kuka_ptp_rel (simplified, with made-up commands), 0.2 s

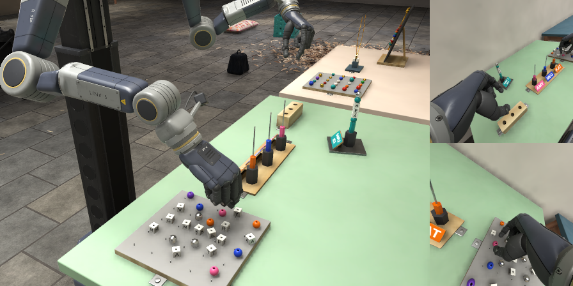R joints 68 31 -79 78 34 -47 7, 530 -268 41, 0 14 -99, 100 1 0, 12, tips 15 28 125, 15 66 125, 6 43 75, -10 40 66, -22 39 60. L joints 68 24 -35 95 62 -92 -31, 451 302 204, 1 -41 -91, -93 33 -15, 18, tips 15 -23 124, 15 -71 126, 6 -43 74, -10 -40 66, -21 -39 59. Torso joints 704. Base. Camera 824 -792 487, -45 76 -47, 86 51 0

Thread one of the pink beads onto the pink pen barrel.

R: PTP_REL {A1 -0.05, A2 -0.04, A3 0.01, A4 -0.26, A5 0.06, A6 0.22, A7 -0.13}
R: GRIP(11.7)
L: PTP_REL {A1 -0.08, A2 0.05, A3 -0.01, A4 0.06, A5 0.00, A6 0.02, A7 0.14}
L: GRIP(18.1)
